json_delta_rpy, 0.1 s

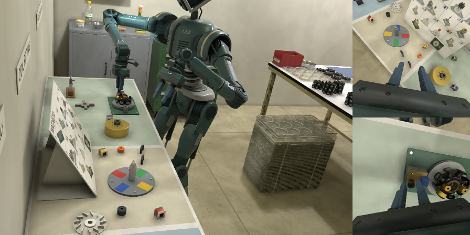R 358 -156 925, 0 0 -100, -1 100 0, 23. L 480 370 1093, 61 15 -78, 24 -97 1, 36. Base. Camera 1313 1437 1649, -60 -68 -42, -78 61 14

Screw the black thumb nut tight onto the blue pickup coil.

{"right": {"position": {"x": 0.0, "y": 0.0, "z": -0.6}, "rotation": {"roll": 0.0, "pitch": 0.0, "yaw": 12.7}}}
